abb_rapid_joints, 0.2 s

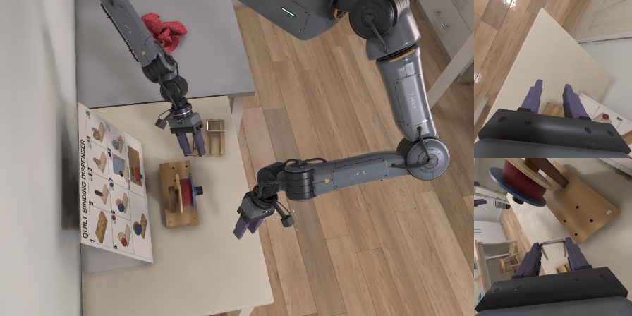R joints 50 40 -120 104 7 -20 -73, 311 -35 98, 26 63 -73, 29 -77 -56, 49. L joints 19 53 -53 109 -40 -53 -6, 428 260 153, 42 1 -91, 87 -30 40, 42. Torso joints 711. Base. Camera 836 432 1299, -43 -25 -87, -63 77 9
T_ROB_R: MoveAbsJ [50.5,39.8,-120.5,103.6,7.3,-19.9,-73.5], vmax, fine, tool0;
T_ROB_R: g_MoveTo 48.6;
T_ROB_L: MoveAbsJ [18.9,53.4,-53.3,109.4,-40.5,-53.0,-6.4], vmax, fine, tool0;
T_ROB_L: g_MoveTo 41.7;
Set_torso [711.0];
Set_base [0.0,0.0,0.0];

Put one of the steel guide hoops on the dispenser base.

T_ROB_R: MoveAbsJ [49.8,39.5,-121.9,102.3,14.3,-18.9,-83.9], vmax, fine, tool0;
T_ROB_R: g_MoveTo 38.6;
Set_base [-0.1,0.0,0.0];
